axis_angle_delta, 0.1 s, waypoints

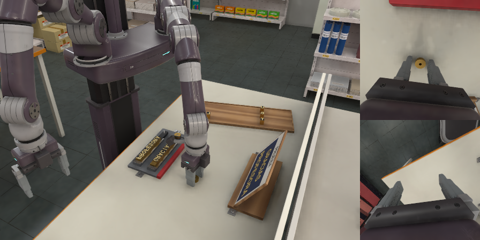R 293 -521 173, -1 1 -100, 0 100 1, 94. L 474 -129 12, 0 0 -100, -13 99 1, 42. Base. Camera 945 -686 751, -57 59 -57, 73 69 -2

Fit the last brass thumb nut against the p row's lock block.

right position: 0.0 0.1 0.0; rotation: -0.87 -0.50 -0.04 0.5
left position: 0.0 0.0 0.0; rotation: -0.07 -0.07 1.00 0.9; gripper: 0.0
base: 0.0 0.0 0.0
